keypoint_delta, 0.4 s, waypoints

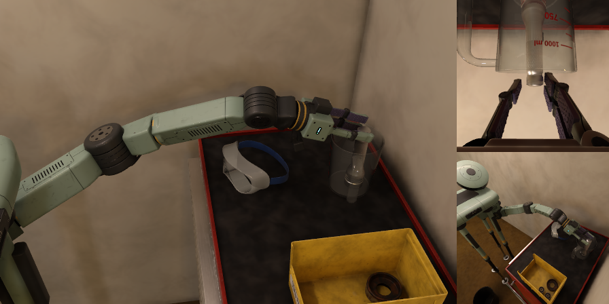R 289 662 884, 93 34 13, -14 0 99, 42. Camera 833, -1 63 77, 100 1 0

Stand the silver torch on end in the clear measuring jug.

R446455492500501500500501500
